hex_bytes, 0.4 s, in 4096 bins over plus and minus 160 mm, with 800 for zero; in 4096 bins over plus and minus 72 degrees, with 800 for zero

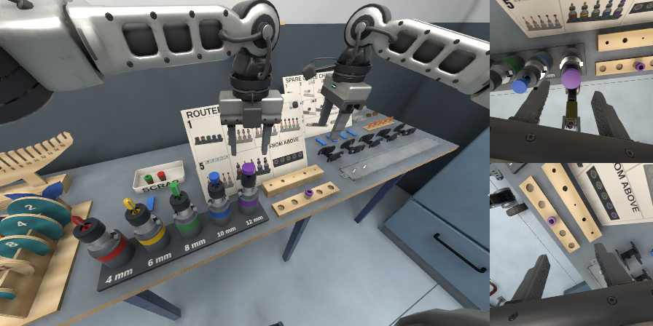R 224 219 392, 0 100 0, -6 0 100, 62. L 10 220 299, 0 100 0, 100 0 6, 58. Base. Camera 464, 0 66 75, 100 0 0

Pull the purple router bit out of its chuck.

8078158048037FF8AD701800802881800800800796800800800
